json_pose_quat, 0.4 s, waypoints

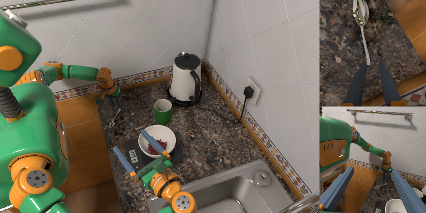R 317 -103 325, -30 95 -7, 95 30 3, 80. L 328 330 34, 12 17 -98, -82 57 0, 26. Camera 268 -499 895, 22 64 -74, 94 -33 -1
{"right": {"position": [0.317, -0.103, 0.325], "rotation": [0.544, -0.424, -0.596, -0.412], "gripper": 0.080}, "left": {"position": [0.328, 0.330, 0.034], "rotation": [0.094, -0.464, 0.880, 0.047], "gripper": 0.026}}

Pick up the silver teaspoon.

{"right": {"position": [0.317, -0.104, 0.325], "rotation": [0.543, -0.424, -0.596, -0.412]}, "left": {"position": [0.325, 0.306, 0.017], "rotation": [0.091, -0.471, 0.877, 0.045]}}
